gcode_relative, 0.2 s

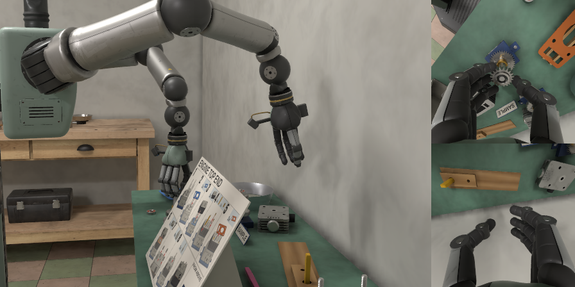R 648 -349 267, 27 -3 -96, 27 96 4, 25, tips 0 -23 145, 23 21 147, 0 20 147, -23 21 147. L 439 -22 115, 1 0 -100, 84 54 1, 32, tips 0 24 144, 23 -21 146, 0 -26 146, -23 -14 144. Base. Camera -10 -1405 512, 38 91 -17, 92 -38 1

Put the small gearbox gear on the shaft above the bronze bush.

T1 G91 G1 X0.0 Y0.0 Z0.0 A0.0 B0.0 C0.0 S25.0
T2 G91 G1 X-0.1 Y-0.1 Z-3.8 A0.0 B0.0 C0.0 S17.7
